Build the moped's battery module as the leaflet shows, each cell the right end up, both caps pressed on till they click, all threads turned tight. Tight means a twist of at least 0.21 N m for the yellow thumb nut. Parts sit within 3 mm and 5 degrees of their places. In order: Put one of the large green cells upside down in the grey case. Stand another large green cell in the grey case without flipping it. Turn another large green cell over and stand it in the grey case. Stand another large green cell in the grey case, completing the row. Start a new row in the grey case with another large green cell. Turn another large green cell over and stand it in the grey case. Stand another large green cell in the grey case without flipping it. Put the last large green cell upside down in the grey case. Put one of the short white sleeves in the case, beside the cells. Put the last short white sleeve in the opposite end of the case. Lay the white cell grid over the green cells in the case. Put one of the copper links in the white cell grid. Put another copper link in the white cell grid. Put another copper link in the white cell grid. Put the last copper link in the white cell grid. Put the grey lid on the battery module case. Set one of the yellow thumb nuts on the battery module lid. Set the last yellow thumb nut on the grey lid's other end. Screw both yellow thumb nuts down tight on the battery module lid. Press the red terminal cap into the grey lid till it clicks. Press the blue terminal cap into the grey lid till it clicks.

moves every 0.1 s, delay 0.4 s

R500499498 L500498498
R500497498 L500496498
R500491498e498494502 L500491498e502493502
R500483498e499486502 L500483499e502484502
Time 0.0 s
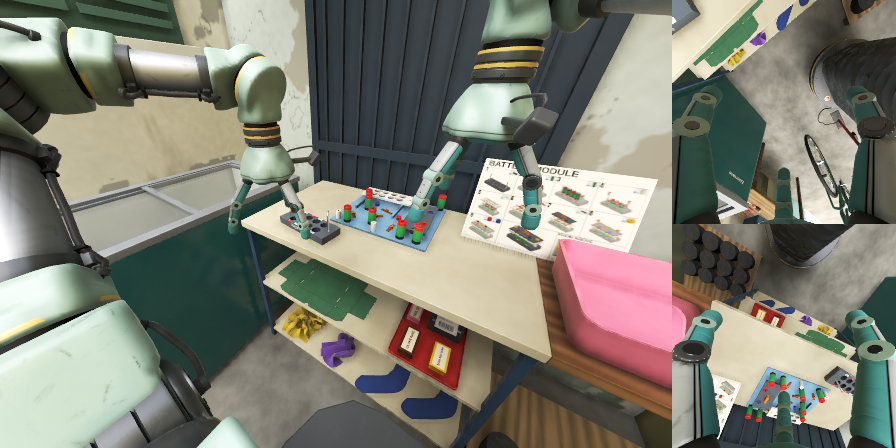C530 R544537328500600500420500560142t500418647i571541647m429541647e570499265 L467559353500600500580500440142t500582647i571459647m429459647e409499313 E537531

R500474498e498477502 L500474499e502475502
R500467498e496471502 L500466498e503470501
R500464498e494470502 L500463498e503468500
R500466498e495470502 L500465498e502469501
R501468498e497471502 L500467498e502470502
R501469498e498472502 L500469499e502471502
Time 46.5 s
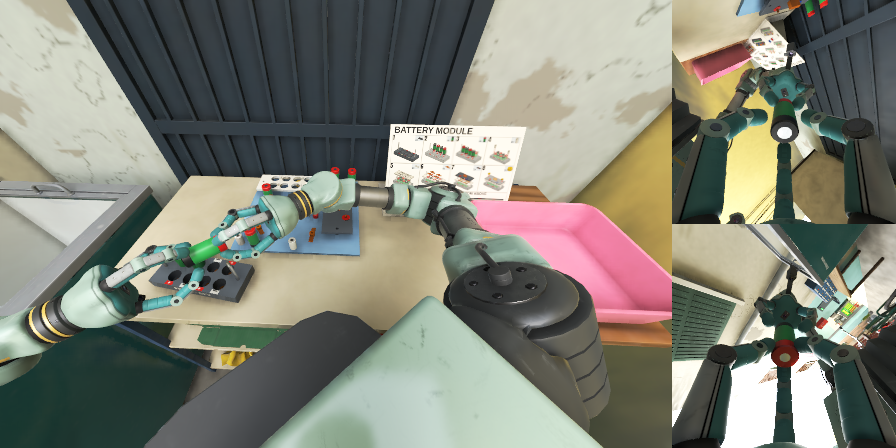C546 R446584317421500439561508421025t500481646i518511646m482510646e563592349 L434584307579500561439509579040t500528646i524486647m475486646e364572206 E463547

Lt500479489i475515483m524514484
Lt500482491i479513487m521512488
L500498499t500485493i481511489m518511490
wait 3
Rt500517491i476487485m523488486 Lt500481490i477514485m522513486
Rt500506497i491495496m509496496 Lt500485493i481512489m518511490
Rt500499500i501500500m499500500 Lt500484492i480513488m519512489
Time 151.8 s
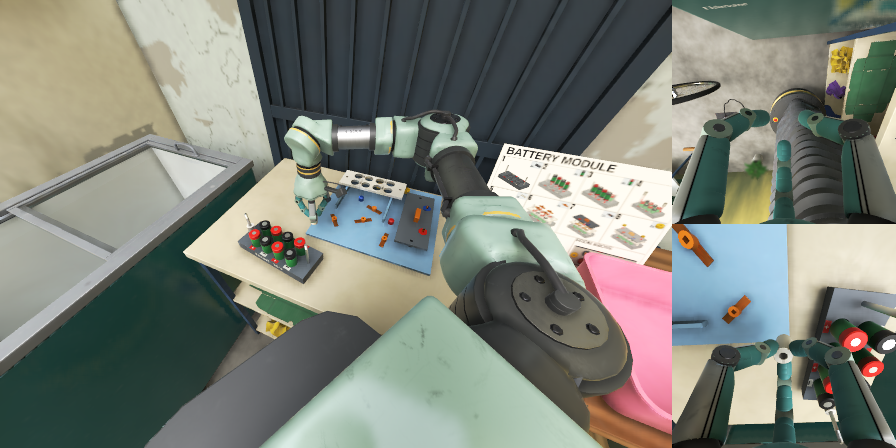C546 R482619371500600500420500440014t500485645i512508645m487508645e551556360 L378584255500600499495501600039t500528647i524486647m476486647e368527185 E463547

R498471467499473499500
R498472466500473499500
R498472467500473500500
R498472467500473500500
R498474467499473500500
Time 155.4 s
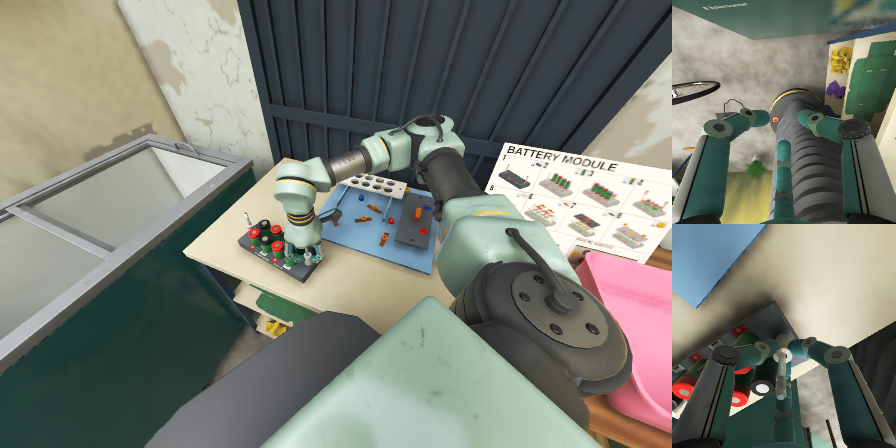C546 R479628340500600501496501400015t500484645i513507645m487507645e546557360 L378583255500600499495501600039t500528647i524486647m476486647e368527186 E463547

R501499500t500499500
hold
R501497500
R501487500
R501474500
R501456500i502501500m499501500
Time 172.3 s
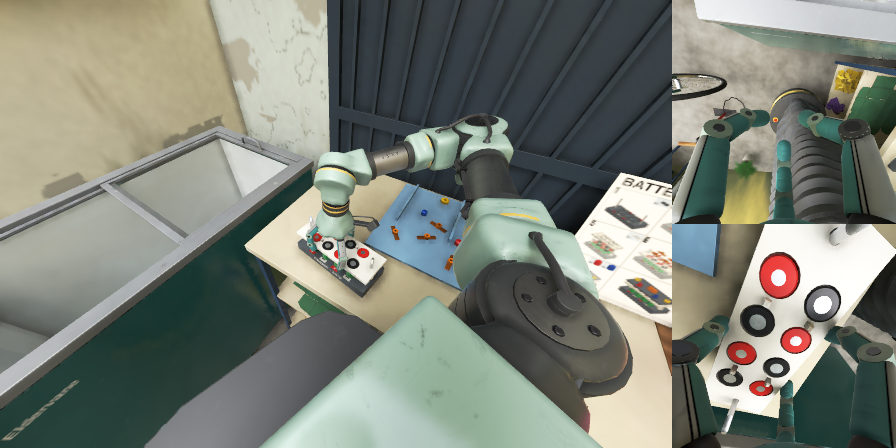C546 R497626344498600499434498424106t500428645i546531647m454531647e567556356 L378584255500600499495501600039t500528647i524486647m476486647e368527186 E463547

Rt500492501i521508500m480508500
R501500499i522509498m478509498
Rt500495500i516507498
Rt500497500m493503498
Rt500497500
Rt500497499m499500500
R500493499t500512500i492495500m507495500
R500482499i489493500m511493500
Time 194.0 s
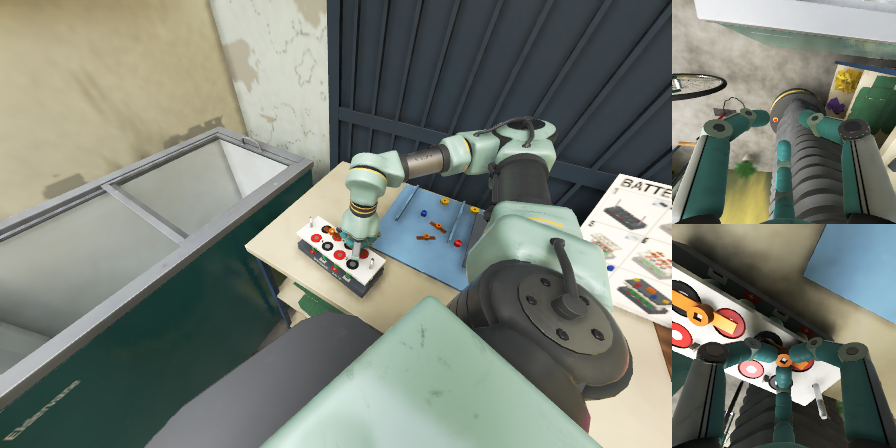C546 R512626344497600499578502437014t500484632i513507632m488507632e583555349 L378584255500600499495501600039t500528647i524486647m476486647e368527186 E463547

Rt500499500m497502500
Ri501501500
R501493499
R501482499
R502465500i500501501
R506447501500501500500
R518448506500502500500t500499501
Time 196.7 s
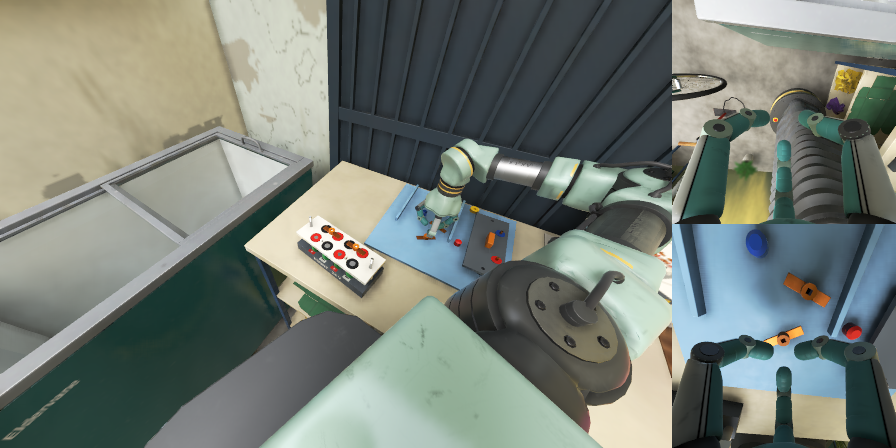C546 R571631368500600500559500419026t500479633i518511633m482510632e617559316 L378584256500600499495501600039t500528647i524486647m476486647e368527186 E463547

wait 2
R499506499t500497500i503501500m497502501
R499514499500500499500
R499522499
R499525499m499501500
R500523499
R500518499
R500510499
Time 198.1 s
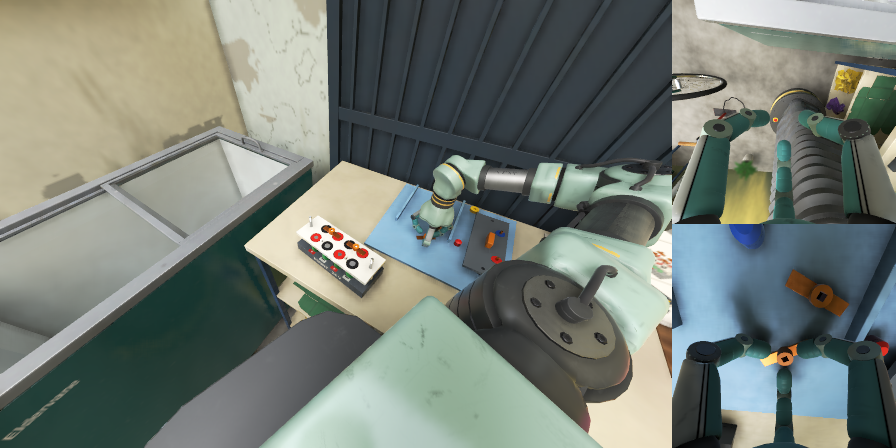C546 R571642368501600500559499420032t500476633i521512633m480512633e615559320 L378584255500600499495501600039t500528647i524486647m476486647e368527186 E463547

Ri495498500m505497500
Rt500504500i495497500m505497500
Rt500503500
Rt500499499i499499499m501500499
Rt500502499i496498498m504498498
Rt500503498i495497497m505497497
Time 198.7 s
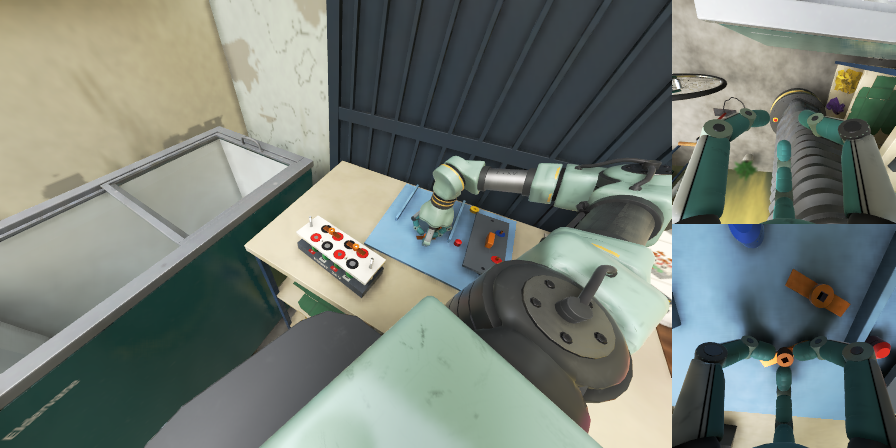C546 R571642368501600500559499419021t500481633i516510633m484509633e615559320 L378584255500600499495501600039t500528647i524486647m476486647e368527186 E463547

R500497499
R500488499
R499475499
R491459497500502500500e503501495
R480448495500505500500
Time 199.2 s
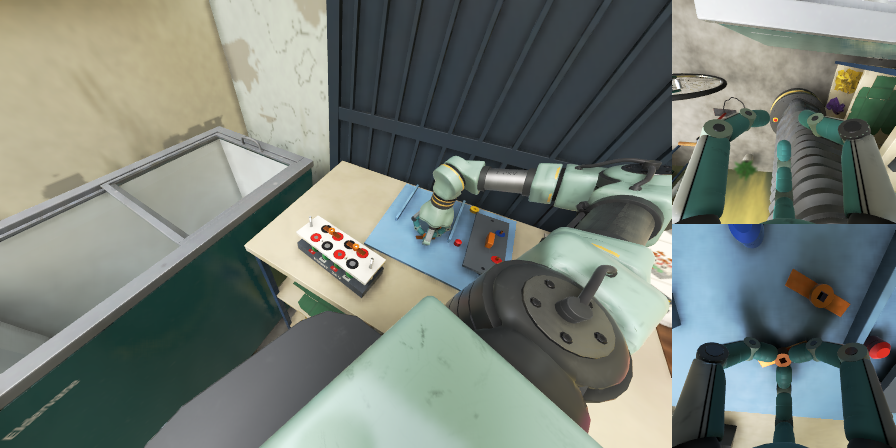C546 R571642368501600500559499419014t500483632i513507632m488507632e615559320 L378584255500600499495501600039t500528647i524486647m476486647e368527186 E463547

R463449491500509500500
R448457488500513500500
R437467486500516500500
R431473485499517500500
R430476484499518500500
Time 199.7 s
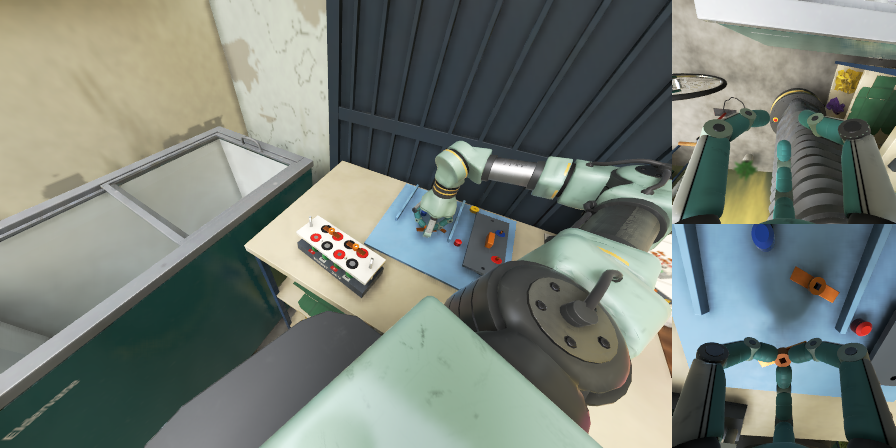C546 R567630368500600500557500418014t500484632i513507632m488507632e616559318 L378584255500600499495501600039t500528647i524486647m476486647e368527186 E463547

R429476484499518500500
R430477484500518500500e452481544
R430476484500518500500e447481544
R430476484500517500500e442481542
R430476484500517500500e439482539
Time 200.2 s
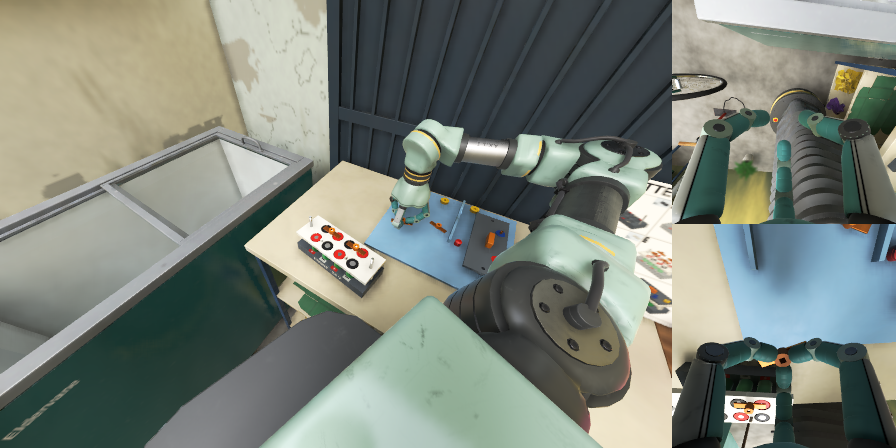C546 R543618363500600500538499408014t500484632i513507632m488507632e607555330 L378584255500600499495501600039t500528647i524486647m476486647e368527186 E463547

R429477483500517500500e435483536
R429478484500518500500
R430483484500518501500
R434491485499517501500
R450505488499513501500
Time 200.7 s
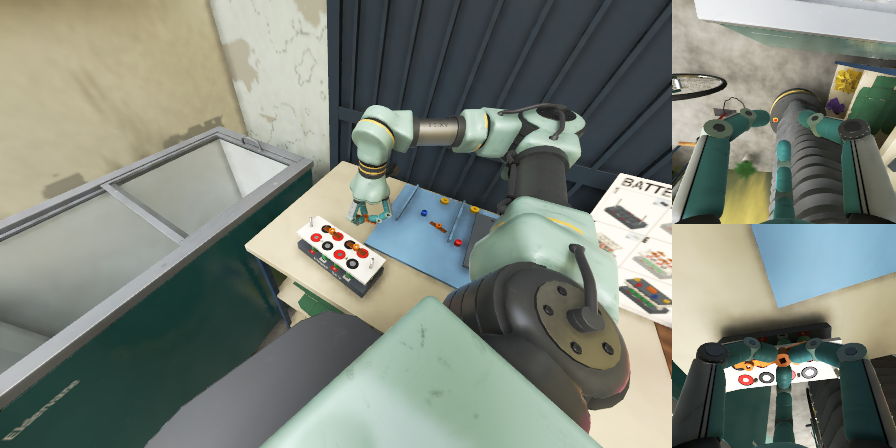C546 R515609357501600500516499401014t500484632i513507632m488507632e587549347 L378584255500600499495501600039t500528647i524486647m476486647e368527186 E463547

R468516492
R486517496500504500500
hold
hold
R501500499
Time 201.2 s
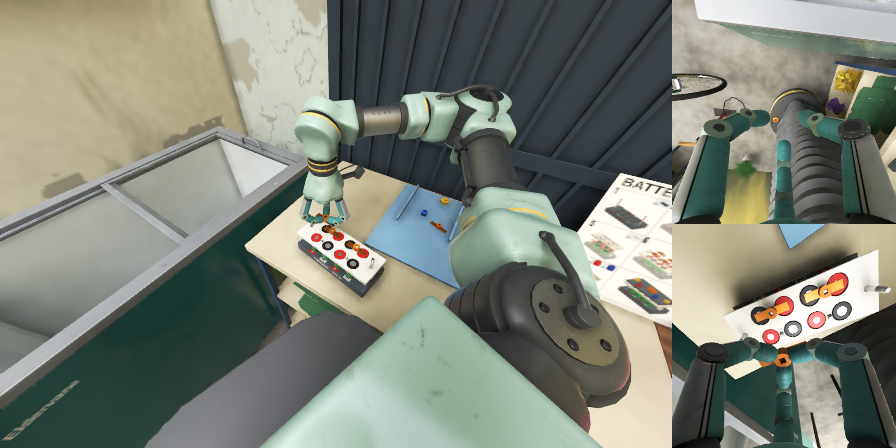C546 R491606351501600499494499400014t500484632i513507632m488507632e562545357 L378584255500600499495501600039t500528647i524486647m476486647e368527186 E463547

hold
hold
hold
hold
R502499500
hold
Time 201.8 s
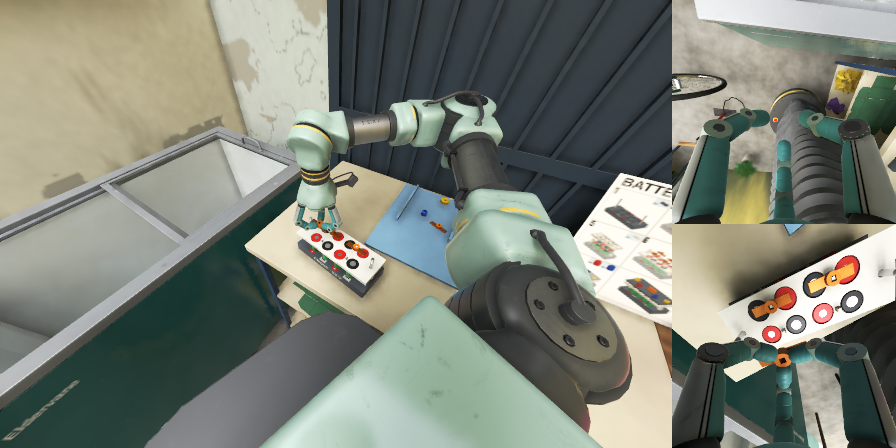C546 R488609351501600499492499400014t500484632i513507632m488507632e558547358 L378584255500600499495501600039t500528647i524486647m476486647e368527186 E463547

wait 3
R501508498501500500500
R502519498502501501500
R502530497
R502534498
R502530499501500500500
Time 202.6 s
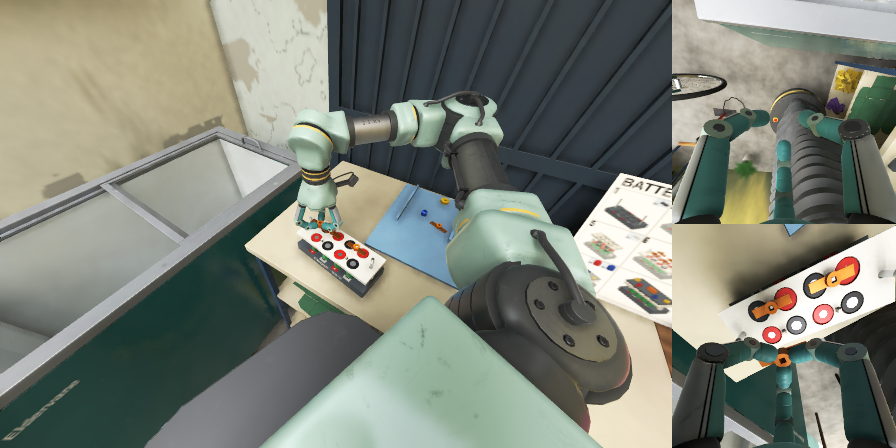C546 R488610351501600499492499400014t500484632i513507632m488507632e558547358 L378584255500600499495501600039t500528647i524486647m476486647e368527186 E463547

R501523499
R501517499
R501513499
R501508499
hold
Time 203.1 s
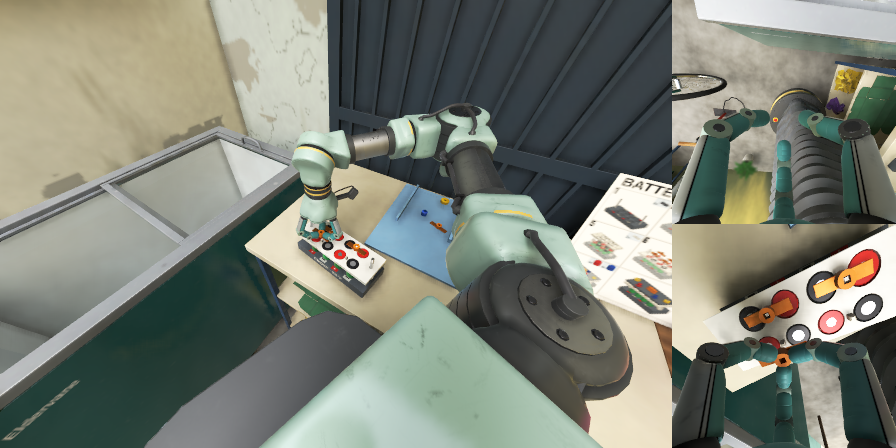C546 R489618350500600501491501400014t500484632i513507632m488507632e558553359 L378584255500600499495501600039t500528647i524486647m476486647e368527186 E463547

hold
hold
hold
Rt500501499i498499499m502499499
Rt500501500i499500500m501500500
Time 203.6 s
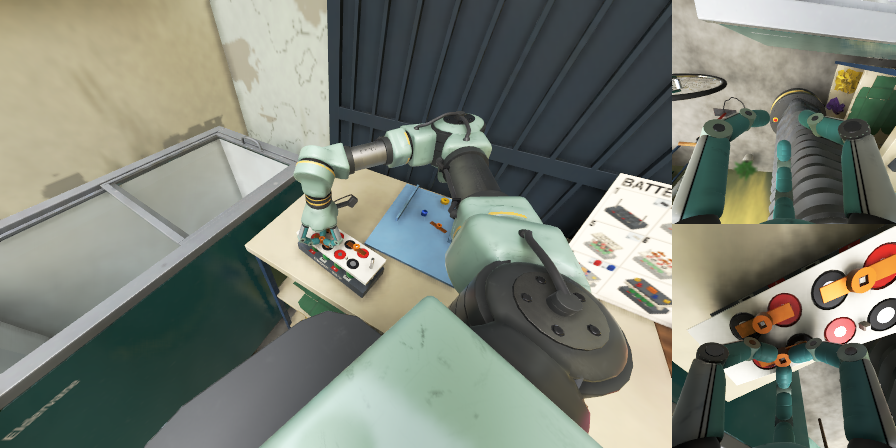C546 R489625350501600501491501400014t500484632i513507632m488507632e558556359 L378584255500600499495501600039t500528647i524486647m476486647e368527186 E463547

Rt500498500i501501500m499501500
Rt500497500i503501500m497501500
Rt500496500i504502500m497502500
hold
Rt500499500i503502500m497502500
hold
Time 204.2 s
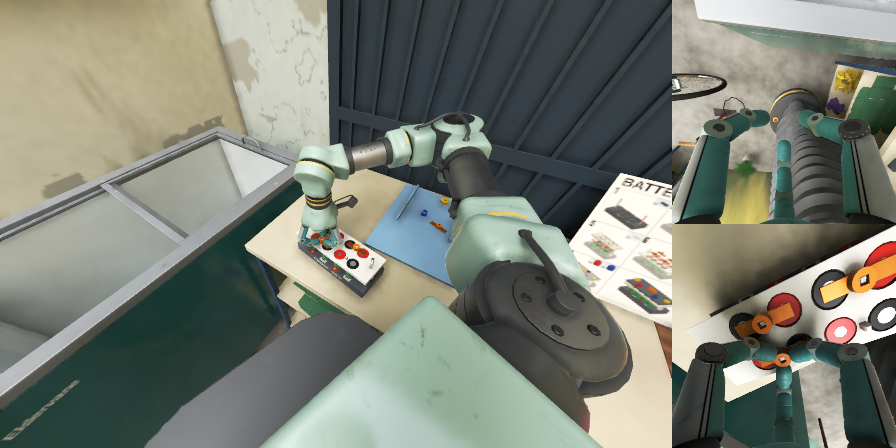C546 R489625350500600501491501400016t500482632i513508632m487508632e558556359 L378584255500600499495501600039t500528647i524486647m476486647e368527186 E463547

R501493500i501501500
R501482500
R502464500
R503446500500499500500e502468498
R515444503500496500500
R534457509500491500500
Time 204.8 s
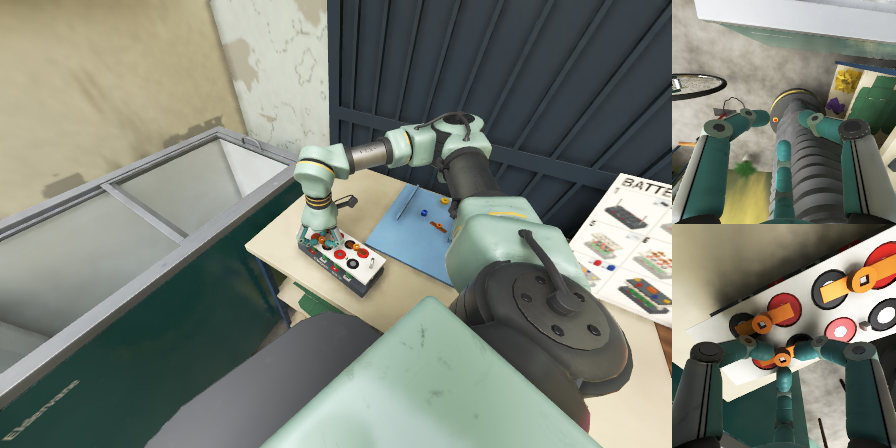C546 R489625350500600501491501400025t500479632i518510632m483510632e558556359 L378584255500600499495501600039t500528647i524486647m476486647e368527186 E463547

R554479514500486500500
R567499519499483500500
R572511520499482500500
R573518521499482500500
R573520521500481500500
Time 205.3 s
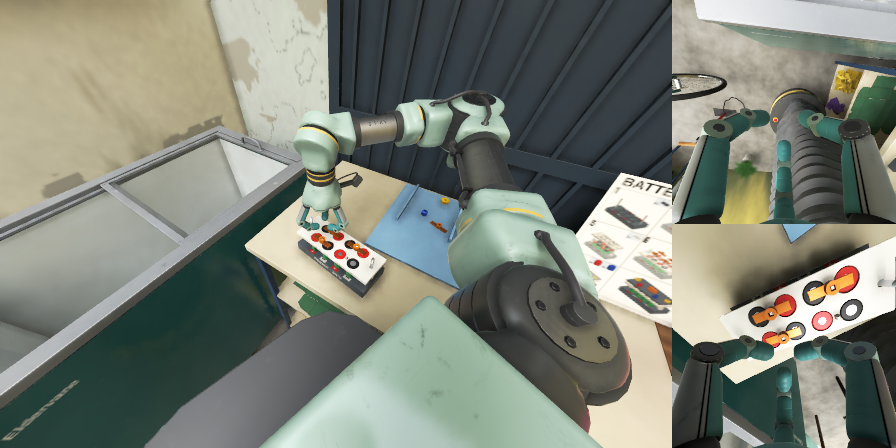C546 R492608352500600501494501400025t500479632i518510632m482510632e563546357 L378584255500600499495501600039t500528647i524486647m476486647e369527186 E463547

R572520521500481500500
R573520520501481499500
R573520521501481499500
R573521520500481499500
R573520521500481500500
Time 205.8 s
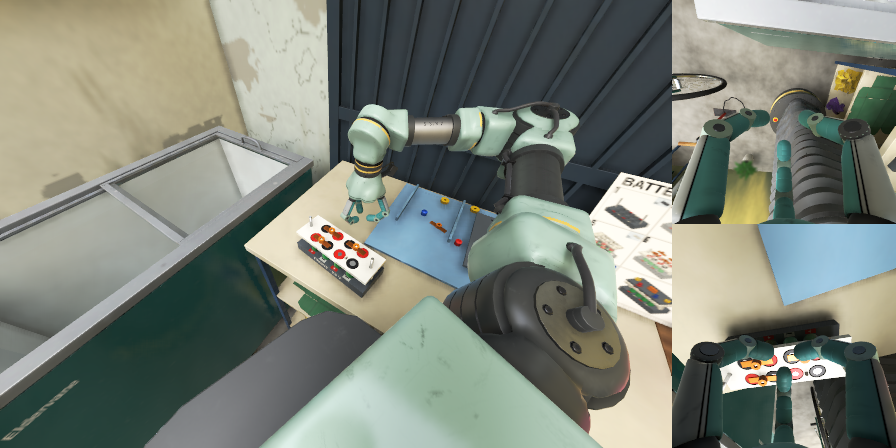C546 R516610359499600500515500401025t500479632i518510632m482510632e588549346 L378583255500600499495501600039t500528647i524486647m476486647e368527186 E463547

R572520520500481500500
R572520521501481500500
R572520520501481499500
R572520521501481499500
R567518518500482499500e511505483
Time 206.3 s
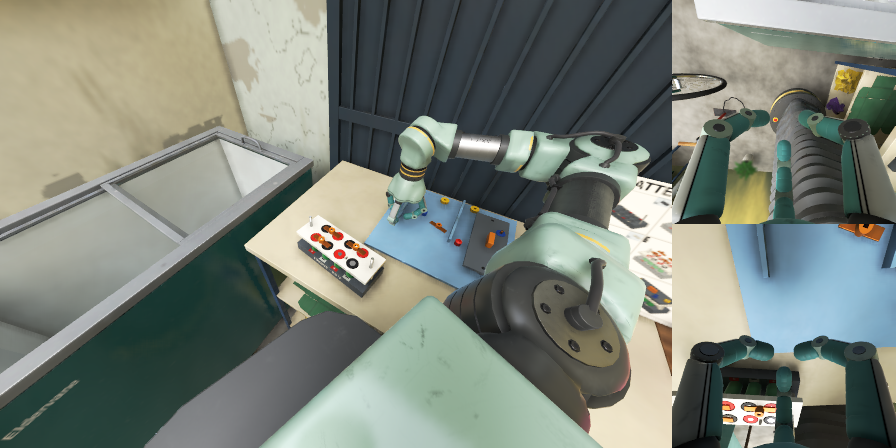C546 R546620369500600500542500409025t500479632i518510632m482510632e606555331 L378583255500600499495501600039t500528647i524486647m476486647e368527186 E463547

R556514515500485500500e507505488
R539509510500489500500
R522504506
hold
hold
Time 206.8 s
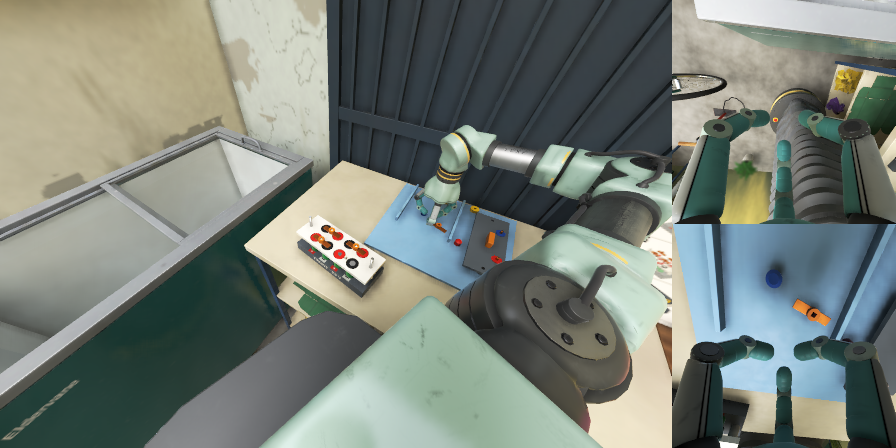C546 R574628377500600500563500423025t500479632i518510632m482510632e615557321 L378583255500600499495501600039t500528647i524486647m476486647e368527186 E463547

hold
R500499498
Rt500497500i503502500m497502500
R500501498501497500500
R500504498501494500500
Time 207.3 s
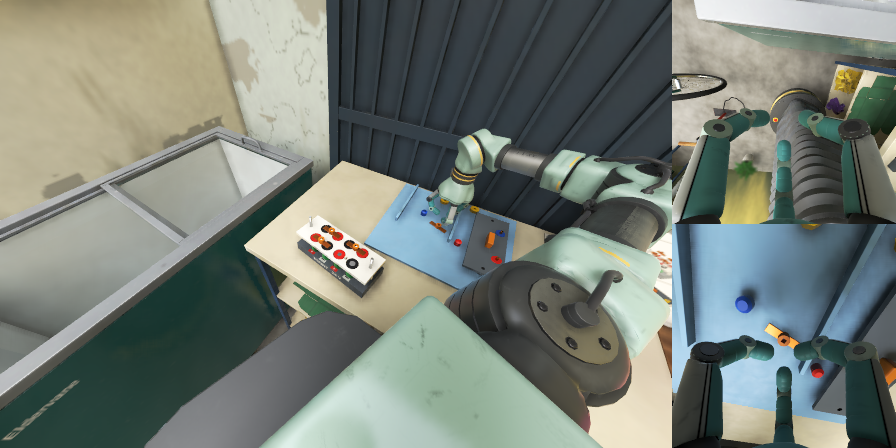C546 R584631380500600500571500429025t500479632i518510632m482510632e616559319 L378584255500600499495501600039t500528647i524486647m476486647e368527186 E463547

R499508498501490500500
R499513498500488499500
R499518499500490499500
R500523499
R500522499
R500518499
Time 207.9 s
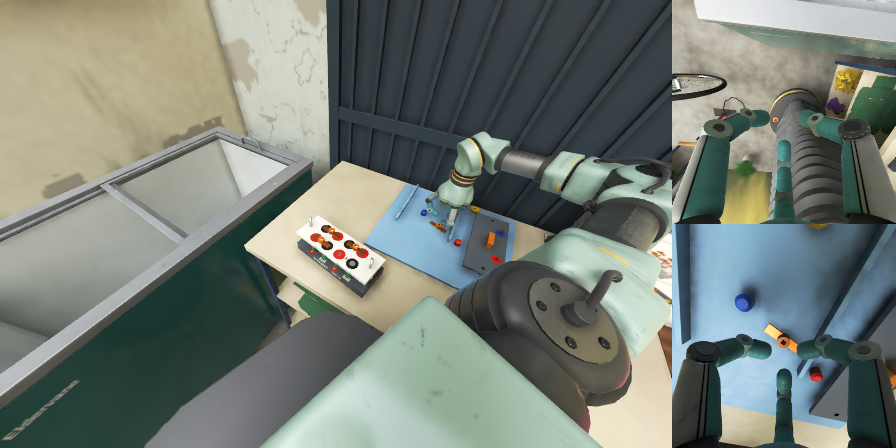C546 R584633380500600500575501434031t500476632i521512632m479512632e616559318 L378584255500600499495501600039t500528647i524486647m476486647e368527186 E463547

R500511499
hold
hold
hold
Rt500499501
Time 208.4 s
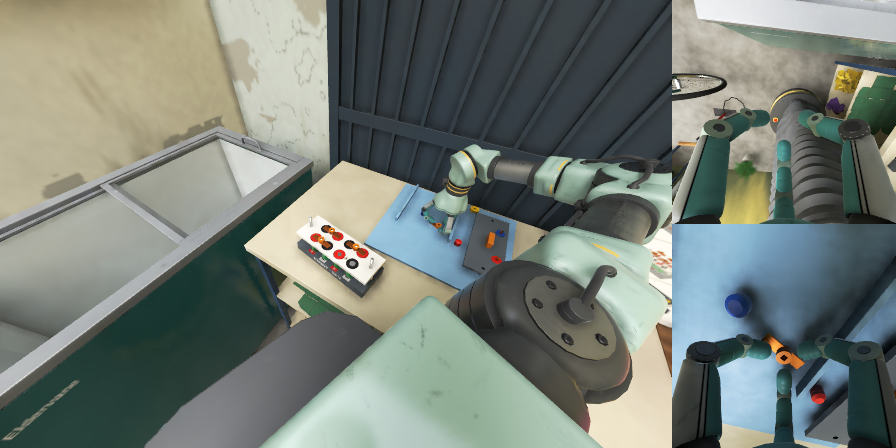C546 R584641380501600500580500440032t500476632i521512632m479512632e615559321 L378584255500600499495501600039t500528647i524486647m476486647e368527186 E463547

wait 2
Rt500504501i497498500m503498500
Ri496498500m504497500
Rt500504500i496498500
Rt500503500i496498500m504498500
Rt500503500i496498500m504498500
Ri496498500m504498500
Rt500498501i500499500m501500500
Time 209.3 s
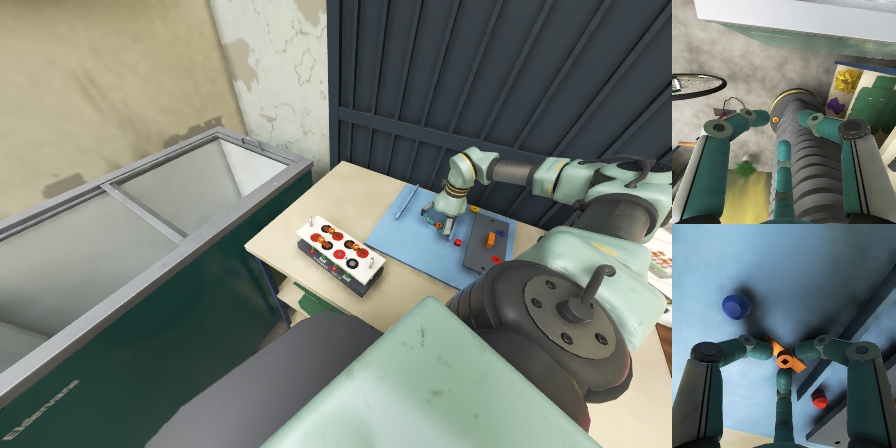C546 R584642380500600500580500440026t500480632i519511632m481511632e614559321 L378584255500600499495501600039t500528647i524486647m476486647e368527186 E463547

Rt500500499i498498498m503499498
R500497499t500501499i496498497m504498497
R500487499t500503499i495498497m505498497
R498474498
R491457494
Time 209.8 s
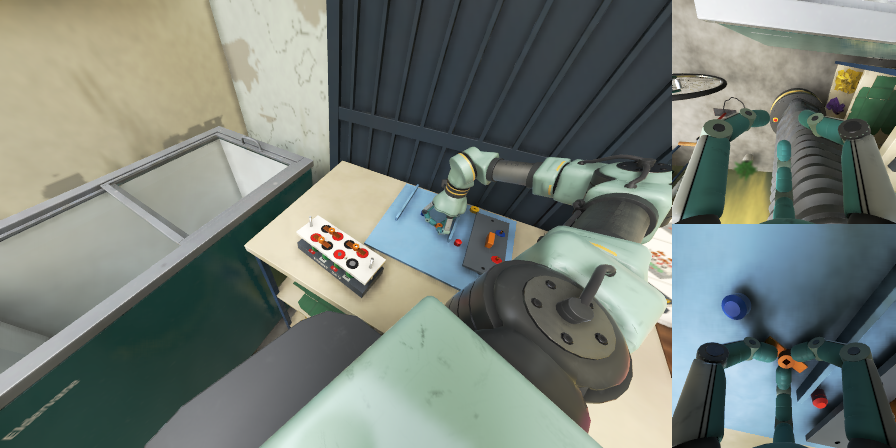C546 R584642380500600500580500440018t500483632i515509633m485508633e614559321 L378584255500600499495501600039t500528647i524486647m476486647e368527186 E463547

R481446488500499500500
R465449479500498500500e503500494
R451458472500497500500
R440470466500496500500
R436476464500496500500
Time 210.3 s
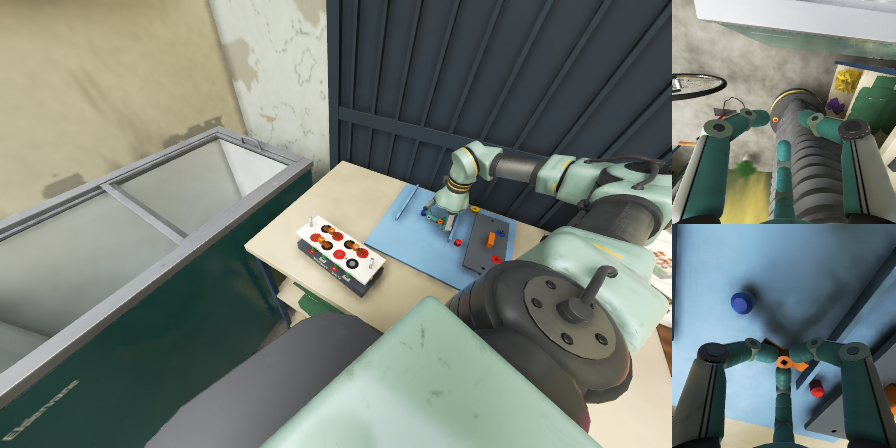C546 R583637380500600500580500440015t500485631i514507631m486507632e615558319 L378584255500600499495501600039t500528647i524486647m476486647e368527186 E463547

R434479463500496500500
R434480462500496500500
R434480462499496500500
R434480462499495500500
R433480462499495500500
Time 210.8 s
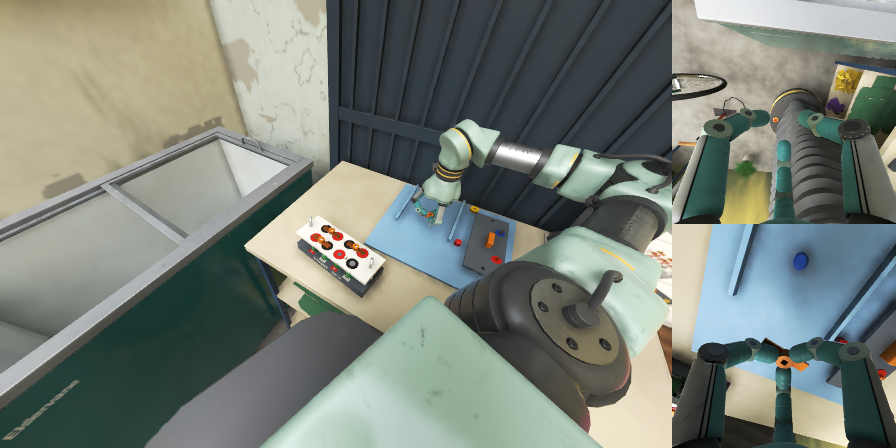C546 R568622372500600501582500442015t500485631i514507631m486507632e615558320 L378584256500600499495501600039t500528647i524486647m476486647e368527186 E463547

R433480462500496501500e456484543 Le500499501
R434480462500496501500
R434480462500496501500
R435481462499496500500
R437485463499496500500
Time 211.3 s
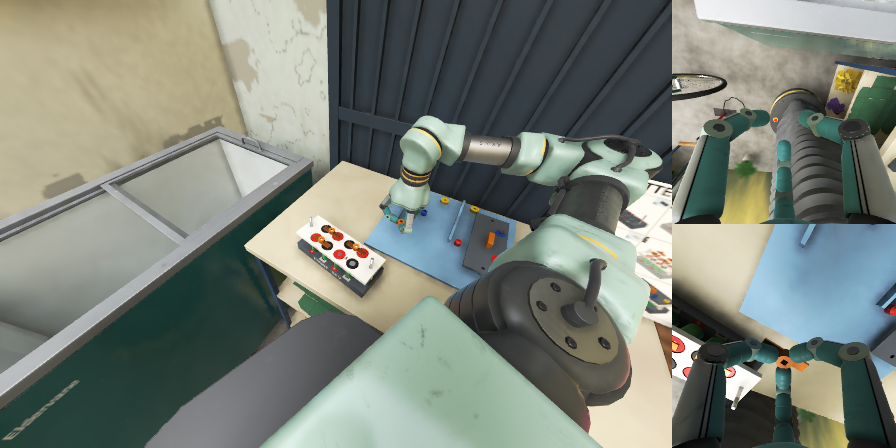C546 R540614356501600501585500448015t500485631i514507631m486507632e606554332 L378584255500600499495501600039t500528647i524486647m476486647e368527186 E463547

R450497471
R466510479
R483514489500499501500
R493509495500499501500
R499503498
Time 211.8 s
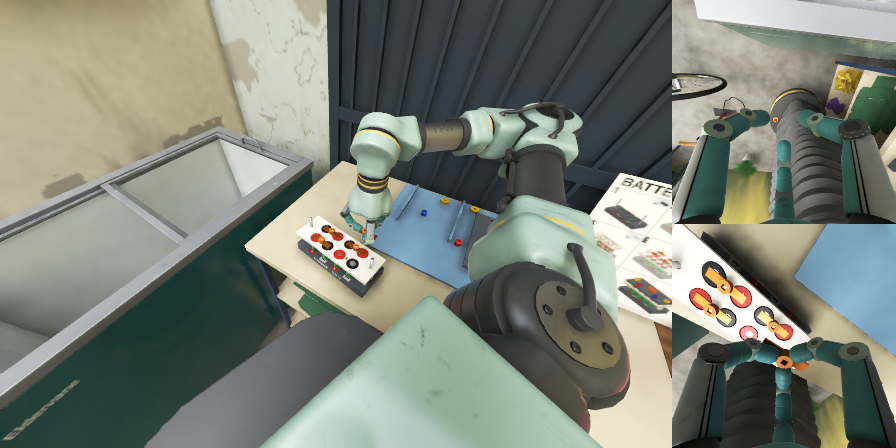C546 R514607341501600501588500452015t500485631i514507631m486507632e583547349 L378584255500600499495501600039t500528647i524486647m476486647e368526186 E463547

hold
hold
hold
R501503500499502502500
R501508500498505503500
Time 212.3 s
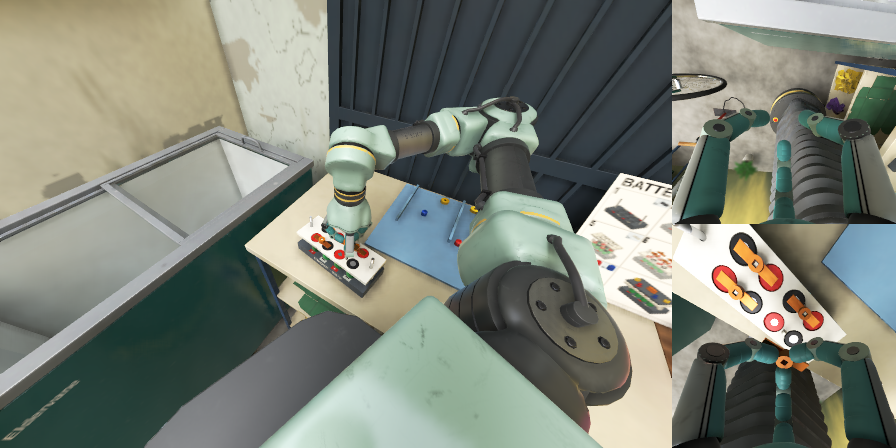C546 R505610336501600501589500454015t500485631i514507631m486507632e573548354 L378584255500600499495501600039t500528647i524486647m476486647e368526186 E463547

R501518500496508505500
R501525500496510506500
R501529500496508505500
R501528500e505514498
R501523500e501508500
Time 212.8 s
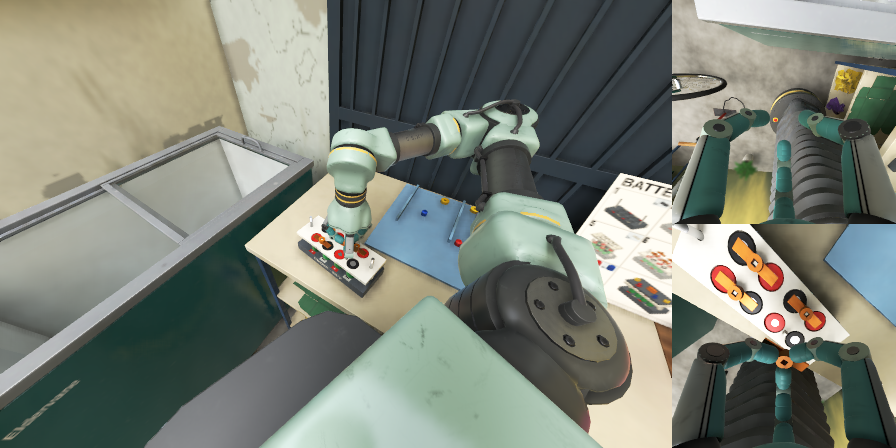C546 R505611336499600499588501452015t500485631i514507631m486507632e574549354 L378584255500600499495501600039t500528647i524486647m476486647e368527186 E463547

R501518499
R501513499
R501510499
R501507499500501500500
hold
